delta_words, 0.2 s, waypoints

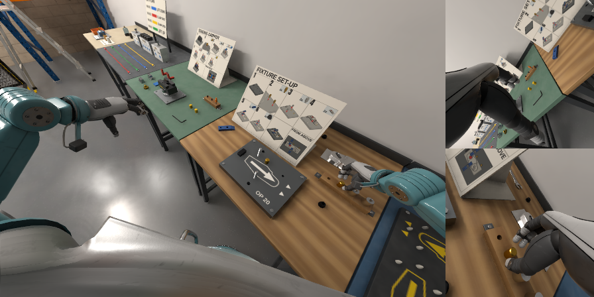R 460 516 251, 0 100 1, 33 -1 95, 33, tips 15 23 124, 24 71 125, 7 71 125. L -311 334 380, -8 91 40, -66 25 -71, 96, tips 15 12 123, 21 -106 124, 4 -106 125. Base. Camera 575, 0 78 62, 100 0 0

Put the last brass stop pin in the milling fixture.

R down 13 tipaway 0 close 1t500501500m500500500 L right 0 B500500500
